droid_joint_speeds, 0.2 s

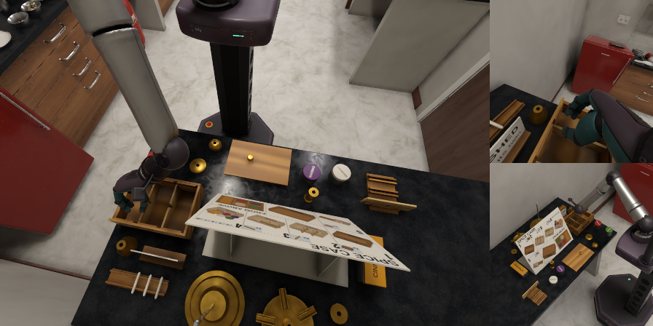R joints 18 72 29 86 73 -60 -7, 648 -99 100, 42 -4 -90, 2 -100 5, 20, tips 15 29 125, 24 64 125, 6 65 125, -10 40 66, -22 39 60. Torso joints 795. Base. Camera 742 228 699, -44 -9 -90, -21 98 0

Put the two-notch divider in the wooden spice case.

[-0.06, -0.20, 0.11, 0.29, -0.09, -0.10, 0.05, 0.80, 0.000, 0.000, 0.000, 0.000, 0.000, 0.000, 0.000, -0.005, 0.005, 0.000, 0.000, 0.000, 0.000, 0.000, 0.000, -0.001, 0.000, 0.000, 0.00]
